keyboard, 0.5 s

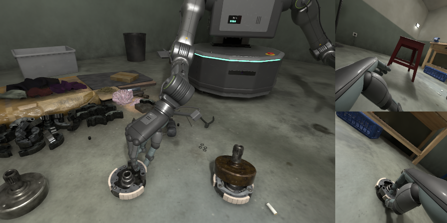R -68 388 390, -13 98 -12, -77 -18 -61, 3, tips 18 42 148, 18 72 149, 8 53 75, -12 51 67, -26 49 61. L 817 271 670, -68 46 -56, -47 31 83, 114, tips 18 13 147, 25 -124 148, 5 -124 149, -15 -125 145, -33 -123 122. Camera 432, 1 47 88, 100 -2 0

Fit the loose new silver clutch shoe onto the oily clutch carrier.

R> f2 x3
